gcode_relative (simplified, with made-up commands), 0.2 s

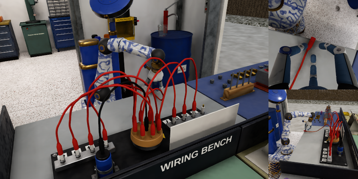R 282 276 45, -39 14 -91, 24 97 4, 38, tips 0 -27 146, 23 14 147, -23 14 146. Base. Camera 1258 -283 592, -82 36 -45, 42 91 -4

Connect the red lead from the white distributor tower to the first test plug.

G91 G1 X-6.9 Y1.7 Z-15.4 A0.3 B-0.3 C0.0 S37.2
